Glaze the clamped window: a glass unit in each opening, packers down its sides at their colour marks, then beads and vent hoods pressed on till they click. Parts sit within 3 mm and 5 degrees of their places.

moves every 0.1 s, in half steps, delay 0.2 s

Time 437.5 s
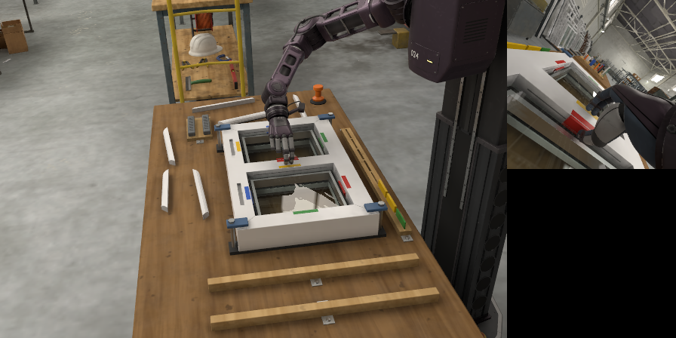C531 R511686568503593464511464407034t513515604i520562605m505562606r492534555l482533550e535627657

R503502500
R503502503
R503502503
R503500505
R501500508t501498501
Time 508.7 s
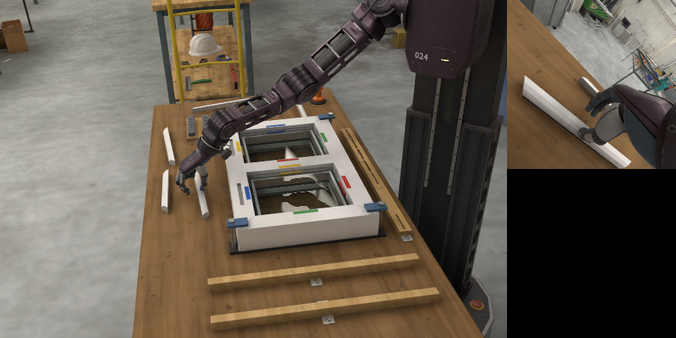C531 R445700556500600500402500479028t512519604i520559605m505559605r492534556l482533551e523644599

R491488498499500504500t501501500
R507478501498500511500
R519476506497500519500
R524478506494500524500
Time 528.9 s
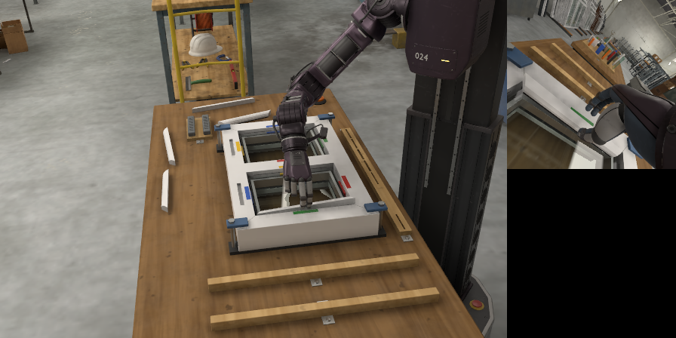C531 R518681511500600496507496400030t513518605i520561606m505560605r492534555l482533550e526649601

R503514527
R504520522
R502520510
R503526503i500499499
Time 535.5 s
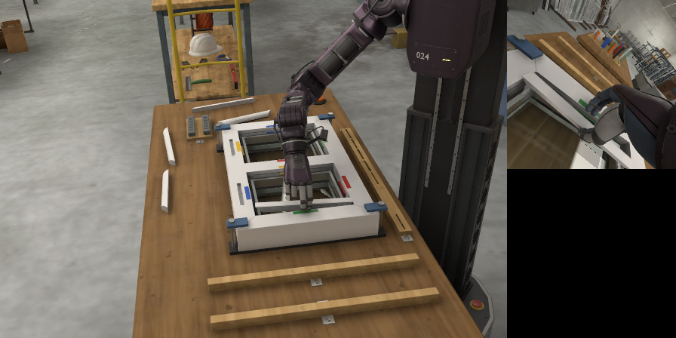C531 R518685515501600495506495400030t513518605i520560605m505560605r492534555l482533550e527650604

Ri500501502
hold
hold
R500550506i500502502
R500552506
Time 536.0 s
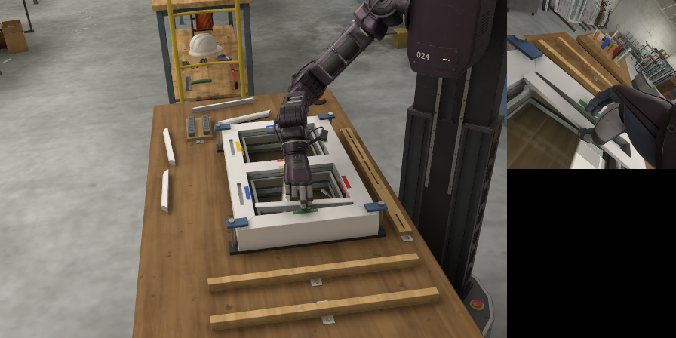C531 R519685514501600494507494400029t513518605i520559605m505560605r492534555l482533550e527650603

hold
Ri500503502
Rm500501501
Ri501504503
hold
Ri501505503
Ri501506502
R500546506m500501500
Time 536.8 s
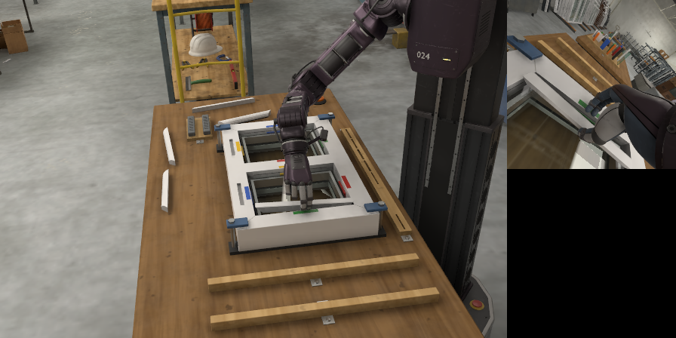C531 R518685514501600494507494400029t513518605i520559606m505560606r492534555l482533550e527650603

R500530506
R500514506t500503499i500498500m500498499
R502500504511500502500t500508499i500494499m500495499r500500499l500500499
R503488503509504502500t501511498i499491498m500494499r500500497l501500498
R503480503504508501500t501510498i499491498m500495499
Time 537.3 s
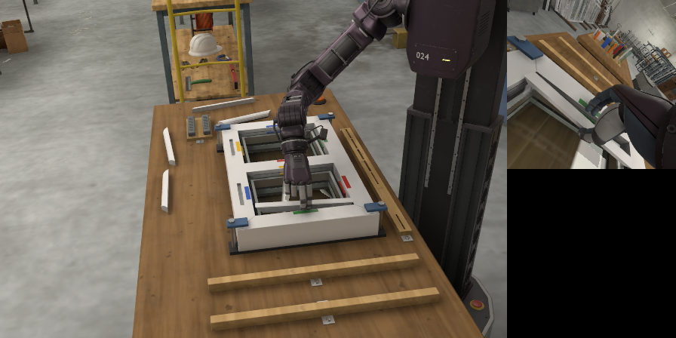C531 R518685515501600497507497400028t513520604i520561606m505560605r492534555l482533550e526650604

R503480503501508501500t500496501i500502500m500501501r500500501l500500501
R503490503t499493502
hold
hold
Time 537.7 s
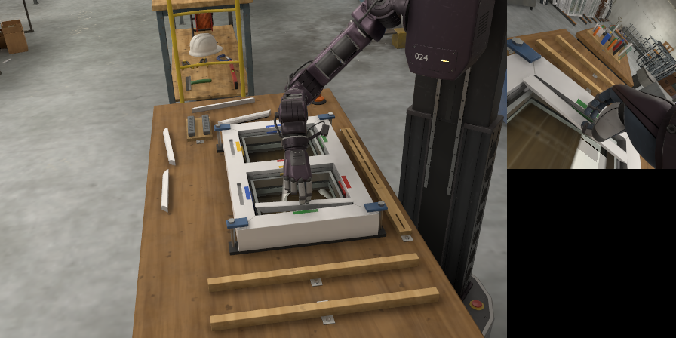C531 R518682516500600500502500400017t513526604i520554605m505556605r492534554l482533549e526649604

hold
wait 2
R503502500
hold
hold
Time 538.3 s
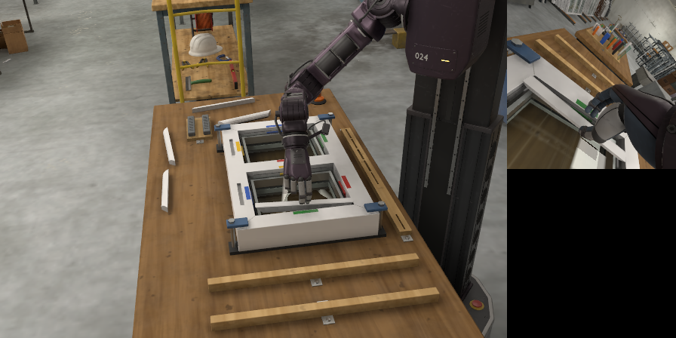C531 R518682516500600500502500400023t513521605i520557605m505557605r492534555l482533550e526649604

hold
R503512500
R503522500
R504526498
R503518500
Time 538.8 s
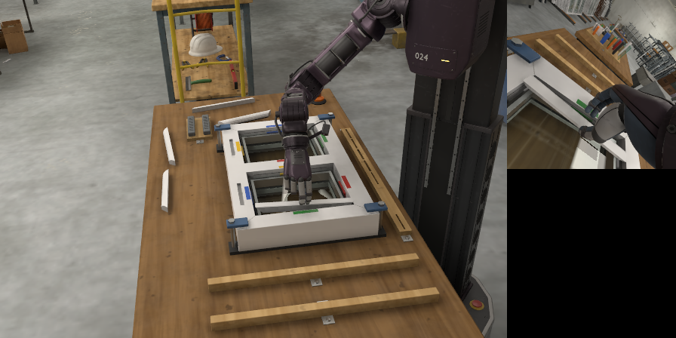C531 R518683516500600500502500400023t513521605i520557605m505557605r492534555l482533550e526650604

R503510500
hold
hold
Rt500506500i500496500m500495500
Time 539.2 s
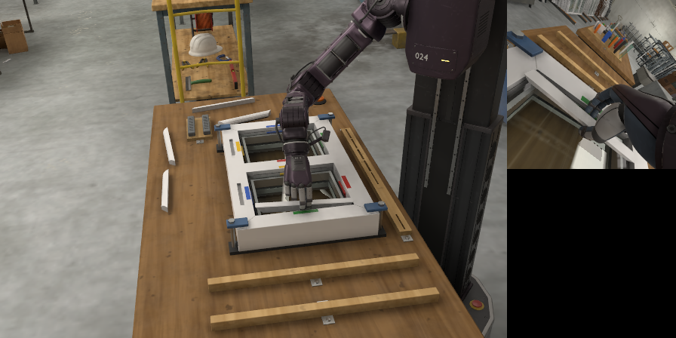C531 R518686516500600500502500400023t513521605i520557605m505557605r492534555l482533550e527651604

hold
R501502499t500506500i500496500m500495500
Rt500501500i500496500m500499500
Rt500502499i500499500
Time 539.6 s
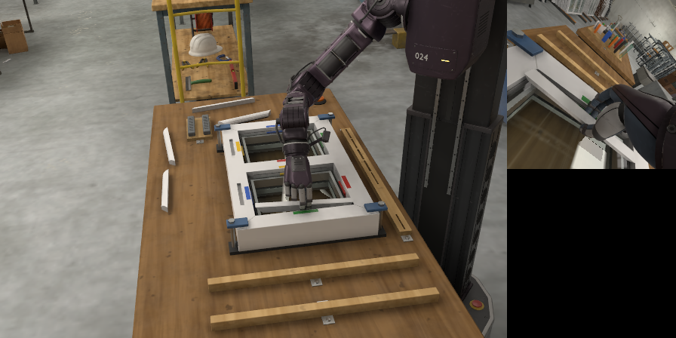C531 R518687516500600500502500400016t513525605i520553605m505553606r492534555l482533550e527651604

Rt500507498m500497499
Rt501512497i499497499m500495498r500500498l501500498
Rt501514496i499495498m500493497
Ri499494498r500500497
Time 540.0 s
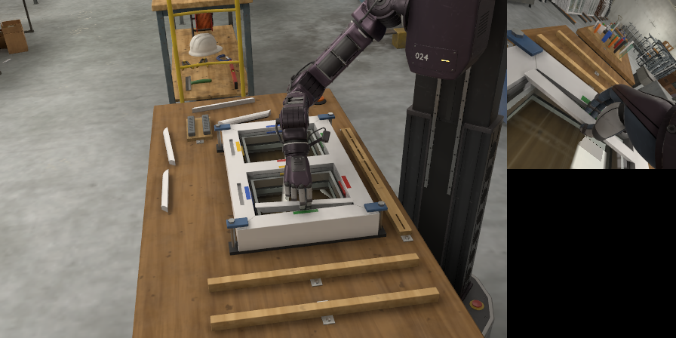C531 R518687516500600500502500400014t513526605i520553605m506553606r492534555l482533550e527651604

Rm499493497l501500498
Rr500500498
Rr500500498l500500498
hold
Rr500500498l500500498
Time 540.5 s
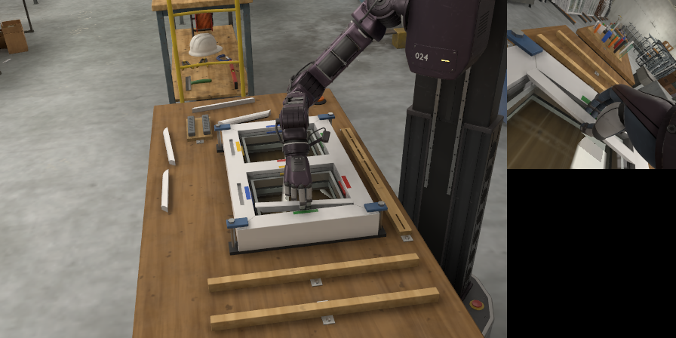C531 R519687516500600500502500400014t513527605i520553605m505553605r492534551l483533547e527651604

hold
R501498501r500500498l500501498
R502480504500502500500
R501466508500506500500
R497468527500518500500r500501499l500501499
R496484547501530501500
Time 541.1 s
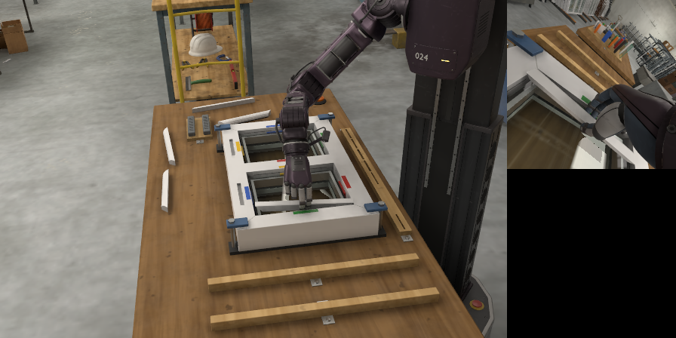C531 R518685516500600500501500400014t513527605i520553605m505553605r492533549l482534544e526650605

R495496563500538500500
R494500564500540500500
R495506557500536500500r500501499
R497514546501530501500
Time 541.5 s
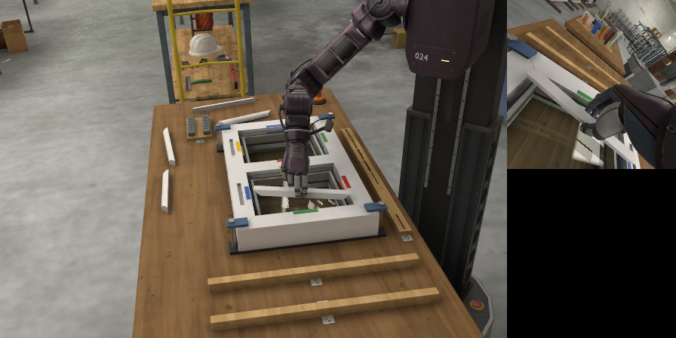C531 R517682526500600500481500402014t513527605i520553605m505553605r492534548l482535543e527651615

R500522527500518500500
R501526511
R501520501
Rt500509498i500496499m500495499r500501500
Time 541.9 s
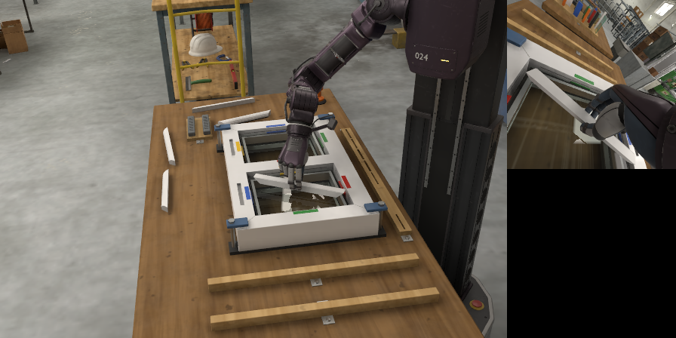C531 R516685534500600500464500407014t513527605i520553605m505553605r492535547l482535543e529653622

Rt500503499i500498499m500498499
Rt500499500i500501500m500501500r500499500
Rt500497500i500503500m500503500r500499500
Rt500496500i500505500m500505500
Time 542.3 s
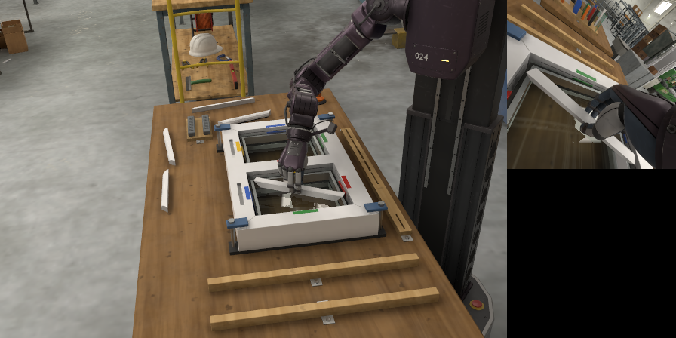C531 R516687534500600500464500407015t513526605i520553605m505553605r492536547l482535543e530653622

Rt500492500i500508500m500507500r500500503l500500502
Rt500494500i500504500m500505500r500499503l500499503
Rr500499506l500500504
Rl500499504
